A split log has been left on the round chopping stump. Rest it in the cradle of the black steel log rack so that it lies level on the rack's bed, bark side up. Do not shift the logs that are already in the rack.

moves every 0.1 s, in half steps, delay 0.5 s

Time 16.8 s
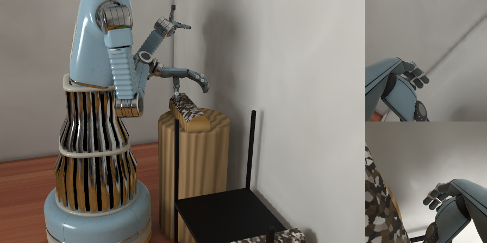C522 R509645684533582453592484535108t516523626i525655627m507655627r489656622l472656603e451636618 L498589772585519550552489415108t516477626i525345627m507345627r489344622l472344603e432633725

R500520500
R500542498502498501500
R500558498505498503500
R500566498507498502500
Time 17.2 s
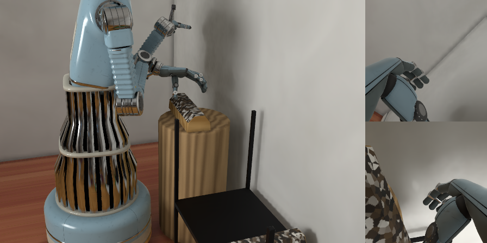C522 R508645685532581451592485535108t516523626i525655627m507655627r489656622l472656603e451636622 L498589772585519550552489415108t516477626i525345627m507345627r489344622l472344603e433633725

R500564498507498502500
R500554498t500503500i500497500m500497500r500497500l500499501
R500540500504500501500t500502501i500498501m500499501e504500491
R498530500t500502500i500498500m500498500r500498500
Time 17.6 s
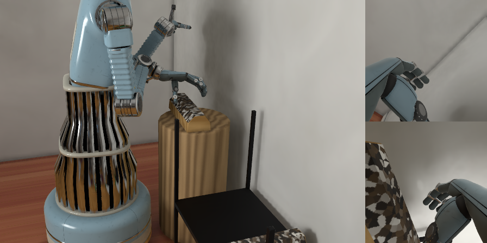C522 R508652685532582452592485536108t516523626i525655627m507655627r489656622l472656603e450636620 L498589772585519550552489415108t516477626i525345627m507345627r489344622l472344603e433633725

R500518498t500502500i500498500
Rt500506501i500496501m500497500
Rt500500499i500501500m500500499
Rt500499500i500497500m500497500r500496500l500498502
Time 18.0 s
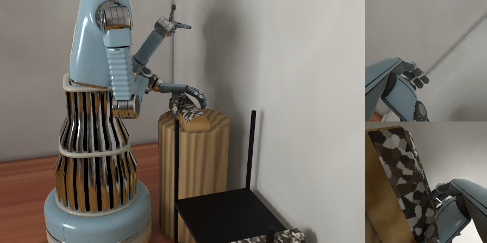C522 R508665685531584455592485536108t516524626i525653627m507654627r489654622l472655603e448636616 L498589772585519550552489415108t516477626i525345627m507345627r489344622l472344603e433633725

Ri500497499m500495500r500495500l500497502
Rt500498500r500495500
Ri500496500m500495500r500495500l500494501
Ri500495500m500495500r500495500
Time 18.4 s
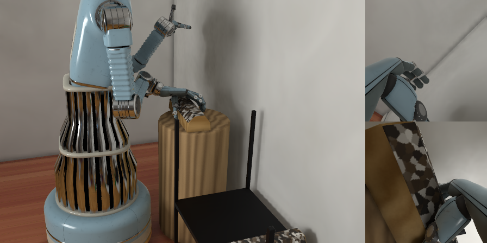C522 R508668685531585456592485536107t516527627i525650628m506652627r489653622l472655604e448636615 L498589772585519550552489415108t516477626i525345627m507345627r489344622l472344603e433633725

Ri500495500m500495500r500495500l500496500
Ri500495500m500495500r500495500l500496499
Ri501500500m500495500r500495500l500496499
Ri500501500m500499500r500495500l500496499
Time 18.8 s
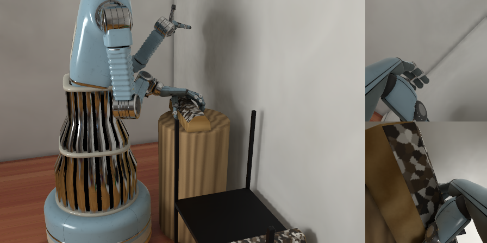C522 R508668685531585456592485536105t516525627i525648627m506647627r489648622l472651606e448636615 L498589772585519550552489415108t516477626i525345627m507345627r489344622l472344603e433633725

Rt500503500i500498500r500496500l500496500
Rt500511502i499493501m500497500
Rt500517503i499488502m500493501r500497501
Rt500518503i499486502
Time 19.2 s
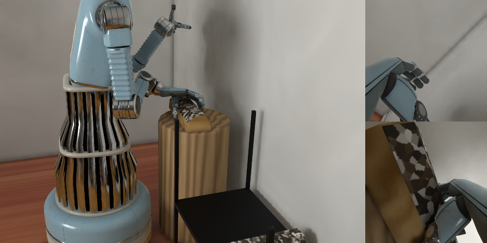C522 R508668685531585456592485536100t516525627i525642627m506641627r489642622l472644607e448636615 L498589772585519550552489415108t516477626i525345627m507345627r489344622l472344603e433633725

Rm500491501
hold
Rt500515503
hold
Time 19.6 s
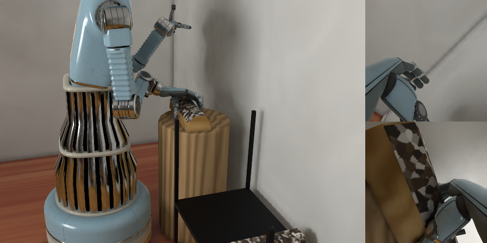C522 R508668685531585456592485536103t516524626i525644627m506643627r489638622l472640606e448636615 L498589772585519550552489415108t516477626i525345627m507345627r489344622l472344603e433633725

hold
R500498500
R500494500
R500492500
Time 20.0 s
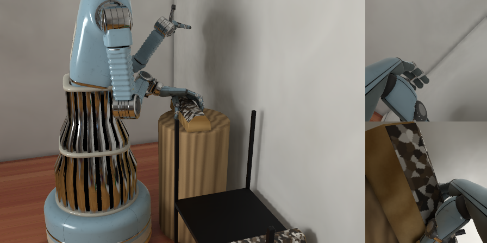C522 R508668685531584456592485536103t516525626i525645627m506644627r489639622l472639606e448636615 L498589772585519550552489415108t516477626i525345627m507345627r489344622l472344603e433633725

R500490502
R500486502
R500482502
R498480500
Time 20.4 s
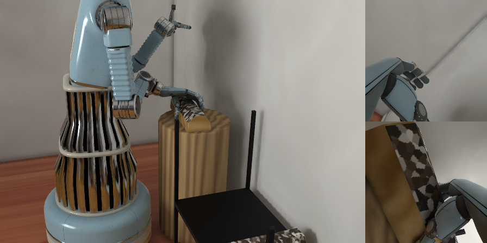C522 R508668685531584456592485536103t516525626i525645627m506644627r489639623l472639606e448636615 L498589772585519550552489415108t516477626i525345627m507345627r489344622l472344603e433633725

R498478500
R499478502
R499472502
R499474502
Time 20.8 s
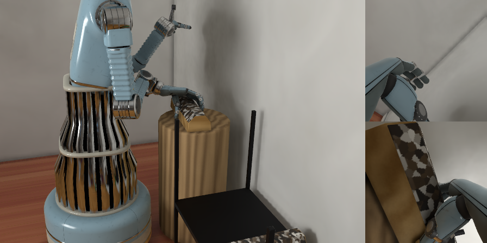C522 R508667685531584456592485536103t517525626i525645627m507644628r489639623l472639606e448636615 L498589772585519550552489415108t516477626i525345627m507345627r489344622l472344603e433633725

R499480502
Rt498516503i499484502m500490500r500497500
R498492500
hold
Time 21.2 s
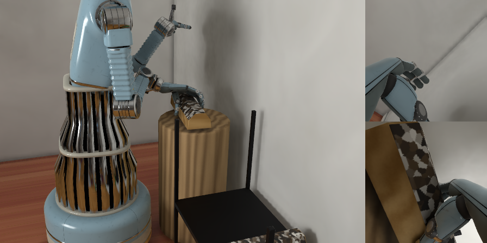C522 R508663685530585456592485536103t517525626i525645627m507644628r489638623l472639606e448636616 L498589772585519550552489415108t516477626i525345627m507345627r489344622l472344603e433633725

hold
R503492470501490498500
R507488438502478493500
R511486413502472491500
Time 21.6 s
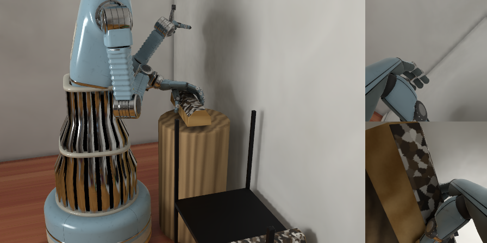C522 R508661685530585456592485536103t517525626i525645627m507644628r489639623l472639606e449636616 L498589772585519550552489415108t516477626i525345627m507345627r489344622l472344603e433633725

R512482400502468491500
R515478395502466491500e535426328 L498498500
R520474394500466492500e541398335
R527474396500466494500e534374351
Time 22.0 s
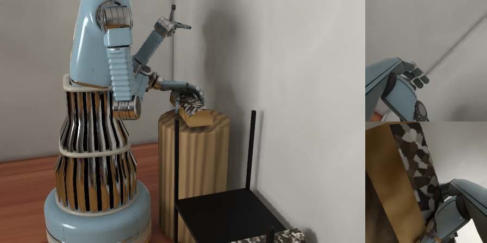C522 R509660681534584458590484541103t516526626i525645627m507644628r488639622l472639606e449636612 L498589772585519550552489415108t516477626i525345627m507345627r489344622l472344603e433633725

R532476397501466496500
R538480399501468496500
R546484404501470496500
R551494417500472498500
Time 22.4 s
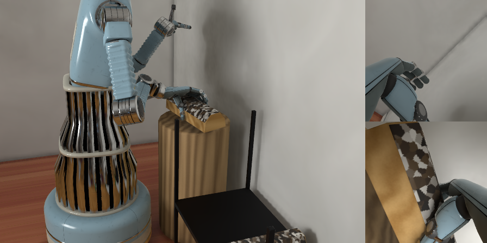C522 R512657662547583469577478560103t516526626i525645627m507644628r488639622l472639606e455626577 L498589772585519550552489415108t516477626i525345627m507345627r489344622l472344603e433633725

R555502430498476500500
R556508444498480500500 L500500500
R557510457498484499500
R554512468496486499500
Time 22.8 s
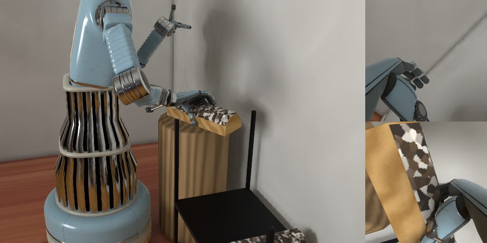C522 R522653637557581486555474579103t516526626i525645627m507644628r488639622l472639606e462595548 L498588772585519550552489415108t516477626i525345627m507345627r489344622l472344603e432633725

R551512475496488499500
R546514476496486499500
R539516476496484499500
R530520472496478499500
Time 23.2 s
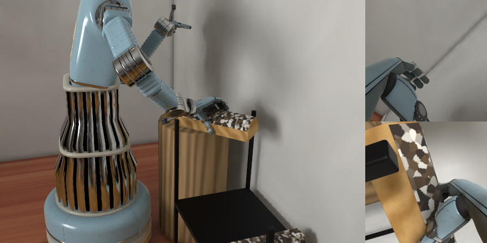C522 R534655624559581496539476589103t516526626i525645627m507644628r488639622l472639606e464578542 L498589772585519550552489415108t516477626i525345627m507345627r489344622l472344603e432633725

R516522467496470501500
R506520466496466501500
R500520467496466501500
R496520470496464501500
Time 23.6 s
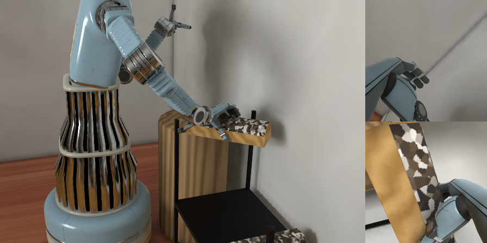C522 R546659618560580500528479594103t516526626i525645627m507644628r488639622l472639606e471577544 L498589772585519550552489415108t516477626i525345627m507345627r489344622l472344603e433633725

R495518470495464503500
R490516476495464503500
R484516479497466503500
R483518484499470502500
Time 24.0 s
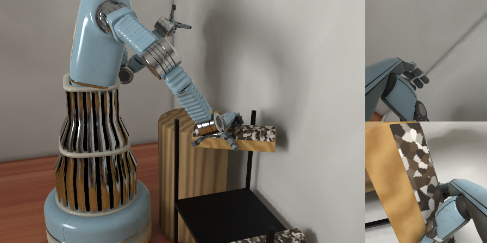C522 R549665611559580512505481598103t516526626i525645627m507644628r488639622l472639606e483574550 L498589772585519550552489415108t516477626i525345627m507345627r489344622l472344603e433633725

R484518487498474500500
R488518493500480500500
R491518498500488502500
R496510501t499517503m499490499r501497500
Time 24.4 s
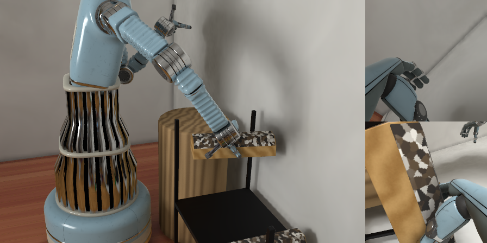C522 R547671605552582526477485596103t516526626i525645627m507644628r488639622l472639606e491579556 L498589772585519550552489415108t516477626i525345627m507345627r489344622l472344603e433633725

hold
hold
hold
R498496499 L498500500
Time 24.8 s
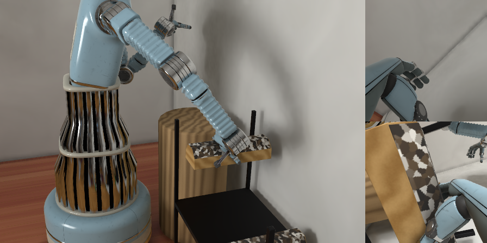C522 R544676603545583534459485590103t516526626i525645627m507644628r488639622l472639606e495587564 L498589772585519550552489415108t516477626i525345627m507345627r489344622l472344603e433633725

R498504499e506502499 L498508500498500500500e503510503
R498518499e507514496 L498524500e505524503
R498532500e508526492 L500538502e502538501
R498542499500498502500e507536494 L504546501e502552458
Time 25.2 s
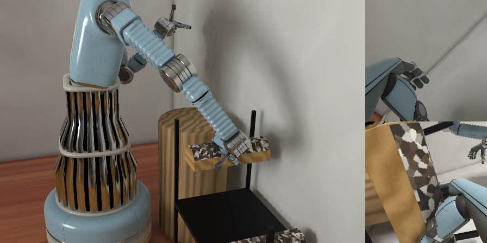C522 R544677603544583534459485590103t516526626i525646627m506645627r489639622l472639606e496590566 L498589772585519550552489415108t516477626i525345627m507345627r489344622l472344603e433633725

R498546499e507542496 L505554503500500500500e503560357
R500544498500500500500e508536492 L504562501499500504500e502552363
R500536498e507526488 L502560500500498506500e500542442
R498530500e507524486 L503558505499498504500e498542486
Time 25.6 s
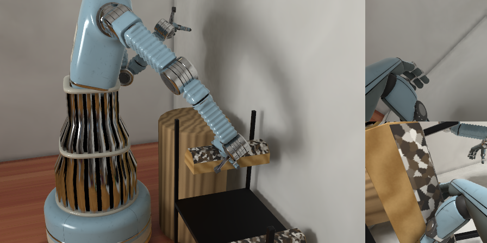C522 R543682603544583534459485590103t516526626i525646627m506645627r489639622l472639606e497592566 L498593772585520550552488416108t516477626i525345627m507345627r489344622l472344603e433636725

R498530500e507524486 L507558502499500504500e501542496
R500532498e507526488 L506558500500500506500e500544498
R500532500e509526487 L507558502498500507500e502542500
R500530500e507524488 L505558503498500507500e502542500
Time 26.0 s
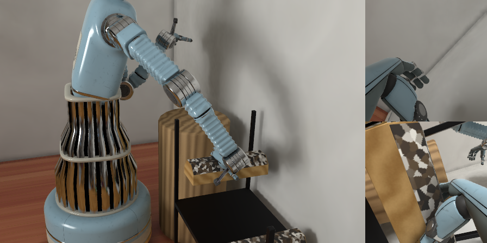C522 R543692603543583535458484590103t516526626i525646627m506645627r489639622l472639606e499602566 L499604772584522549552489415108t516477626i525345627m507345627r489344622l472344603e433647705

R500528500e507524488 L505558503500500506500e500542500
R500522500e509516485 L504548501499500504500e506542500
R500508500501500498500e506506484 L502530501499500502500e511532503
R500494500
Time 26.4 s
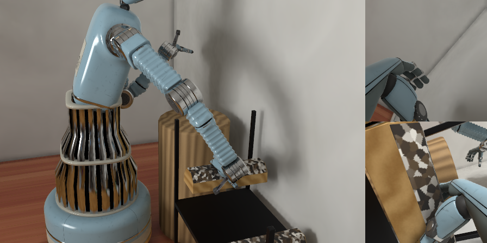C522 R543702603544583534459485590103t516526626i525646627m506645627r489639622l472639606e501609564 L501620772583527549553491416108t516477626i525345627m507345627r489344622l472344603e433657704

hold
hold
hold
hold
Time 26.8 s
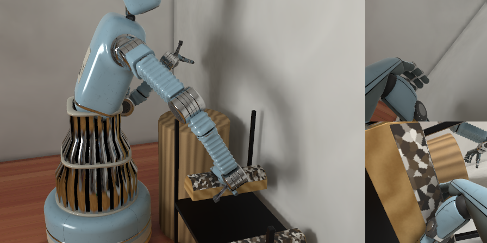C522 R544709603544583534459485590103t516526626i525646627m506645627r489639622l472639606e503614561 L502631773582531549553492416108t516477626i525345627m507345627r489344622l472344603e434667704

R498500499 L502500524502504501500e491502537
R498506499 L507498550507512502500e476502584
R498512500i499482503 L508498572507516504500e459494622
R498516500 L511496582509518504500e452482626
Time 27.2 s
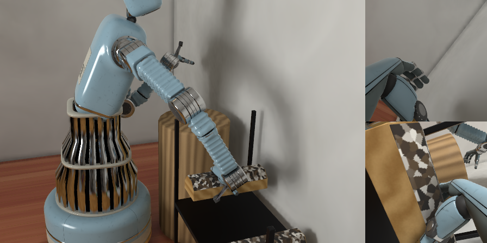C522 R544708603545582535458485590103t516526626i525646627m506645627r489639622l472639606e503614560 L502632773581531549553492416108t516477626i525345627m507345627r489344622l472344603e434668704

R498518499 L511494582509518504500e450476597
R498518499 L509494576509518504500e456476569
R498512499498500500500 L508496562507514502500e465480550
R498508499 L504498547505510503500
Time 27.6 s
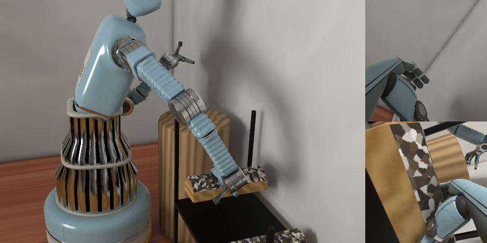C522 R544710603544582535458485590103t516526626i525646627m506645627r489639622l472639606e503616561 L504632780584531545549496413108t516477626i525345627m507345627r489344622l472344603e432669713

R500502498 L501498527
hold
L498498500502500500500
hold
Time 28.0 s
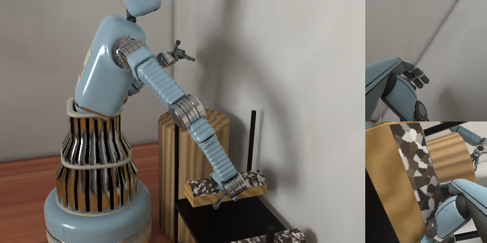C522 R544715603544582535458485589103t516527626i525646627m506645627r489639622l472639606e503621564 L507631797588530535536503407108t516477626i525345627m507345627r489344622l472344603e421664735

hold
R498496500 L500502500e506506490
R496508501500500502500e490514492 L500514502e532536440
R496526499e482536484 L500530502498500500500e563566389
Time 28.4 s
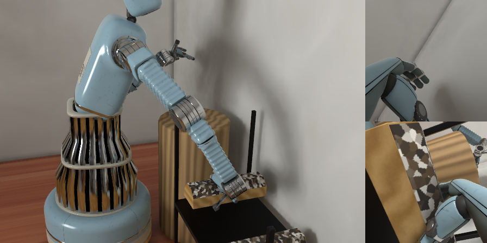C522 R544717603544583534458485590103t516527626i525646627m506645627r489639622l472639606e503623565 L507630802589531533533505406108t516477626i525345627m507345627r489344622l472344603e418662740

R497540497e483548484 L502544500e578572375
R500540498e486550485 L500548500e578560383
R500536498e486546487 L498544500502498500500e574546401
R502526500e487536483 L496532499e571538422
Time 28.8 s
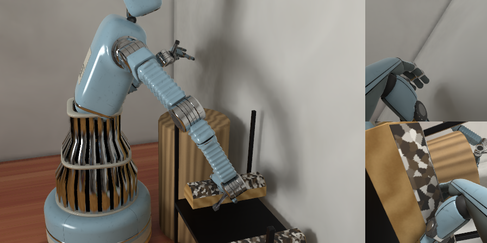C522 R543717603544583534458485590103t516527626i525646627m506645627r489639622l472639606e503623565 L507631802589530533533506406108t516477626i525345627m507345627r489344622l472344603e418662739

R504508501e486522479 L496516499e570526441
R502494500501500498500e489512490 Le550506462
R500490500e497504497 L498496500500498498500
hold
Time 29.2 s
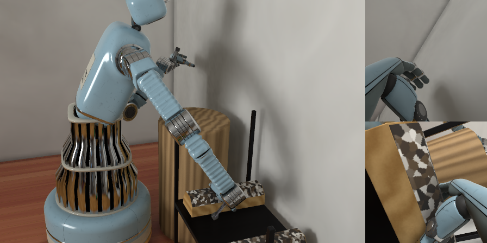C522 R543727603543583534458485590103t516527626i525646627m506645627r489639622l472639606e500634563 L508641802589532532532505405108t516477626i525345627m507345627r489344622l472344603e433676715

hold
hold
R500496500500502500500
R500502500
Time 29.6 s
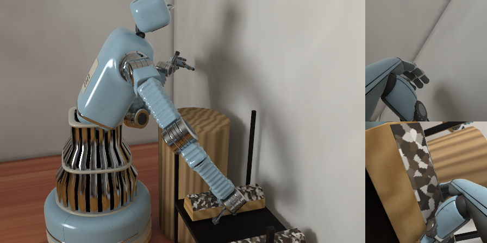C522 R544730603544583535458485589103t516527626i525646627m506645627r489639622l472639606e497640560 L507644801589531533533506406108t516477626i525345627m507345627r489344622l472344603e447682702

R498504500 L498500500
R498506500
R500506498
R500506498
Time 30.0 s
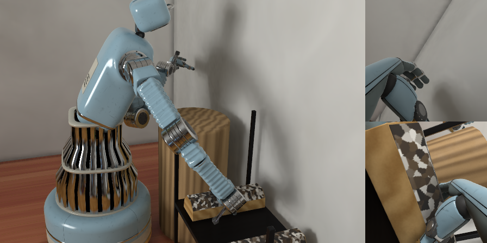C522 R544730603544583535458485589103t516527626i525646627m506645627r489639622l472639606e497640560 L507644802589531533533505406108t516477626i525345627m507345627r489344622l472344603e448681701

R498504500
R498506499
R498494499
hold
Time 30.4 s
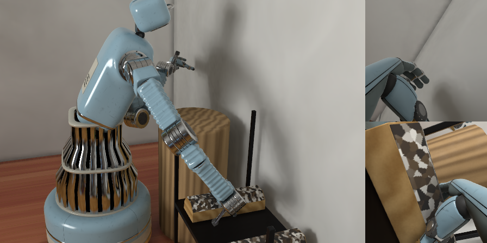C522 R544732603544583534459485590103t516527626i525646627m506645627r489639622l472639606e497642561 L507644802589531533533505406108t516477626i525345627m507345627r489344622l472344603e448681701

hold
L498498500
hold
hold
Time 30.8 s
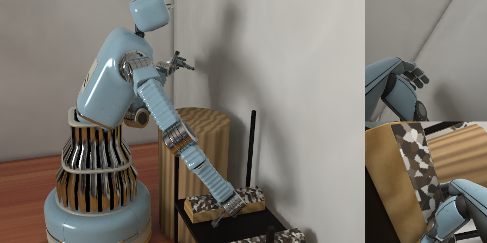C522 R544733603545583535459485590103t515527626i525647627m506646627r489640622l472639606e498644562 L507644802589531533533505406108t516477626i525345627m507345627r489344622l472344603e447681701

R500496500
hold
R500498498
hold
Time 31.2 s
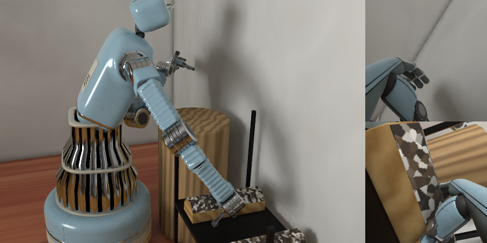C522 R544733603544583534459485590102t516527626i525647627m506645627r489640622l472639606e498643562 L507644802589531533533505406108t516477626i525345627m507345627r489344622l472344603e447681701

hold
R500504500t500512504i499486503m500492500r501497500
Rt500504502i500495501m500497500r500499500
Rt500499501i500501500m500501500r500501500l500501500
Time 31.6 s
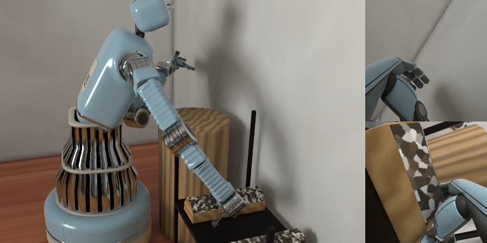C522 R544733603544583535459485590102t516527626i525647627m506646627r489640622l472639606e498643562 L507644802589531533533505406108t516477626i525345627m507345627r489344622l472344603e447681701

R500502498t500496499i500504500m500504500r500504500l500504500
R500500498t500493498i500505500m500505500r500504500l500505500
Rt500490497i500506500m500508500r500514500l500514497
R500496500t500494498i500506500m500507500r500510500l500514496
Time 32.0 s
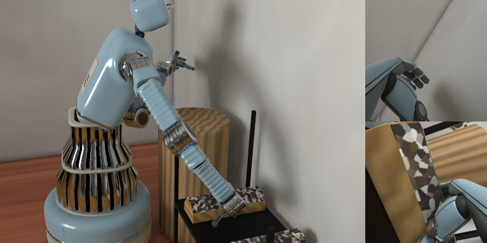C522 R544733603544583535459485590102t516527626i525647627m506646627r489640622l472639606e498644562 L507644802589531533533505406108t516477626i525345627m507345627r489344622l472344603e447681701

R500494500t500499500i500503500r500507500l499510495
R498484500m500501500r500504500l501500500
R498470500t501503501l500499501
R498456500i499500501
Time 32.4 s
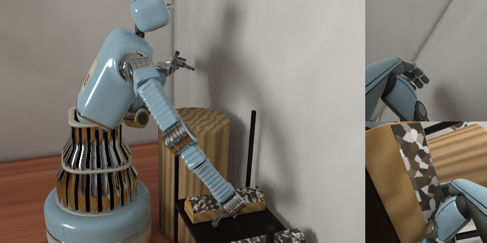C522 R544733603544583534459485590108t516523626i525651627m506650627r489644622l472644606e498644562 L507644802589531533533505406108t516477626i525345627m507345627r489344622l472344603e447681701

R500444500500500498500
R500432500501502496500
R498426500t500499499i500499500
R498434500503502497500
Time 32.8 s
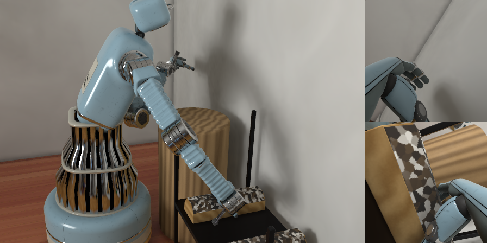C522 R544731603544583534459485590108t516520626i525656627m506656627r489655622l473653605e497642561 L507644802589531533533505406108t516477626i525345627m507345627r489344622l472344603e447681701

R498444500503502495500
R498456500
R500468500501500498500
R500484500501500498500
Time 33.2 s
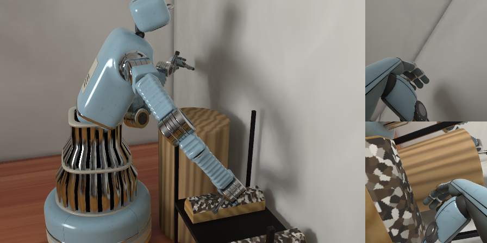C522 R544717603546582534460486590108t517525627i525656628m506656627r489656622l472656603e495630554 L507644802589531533533505406108t516477626i525345627m507345627r489344622l472344603e447681701

hold
hold
hold
hold
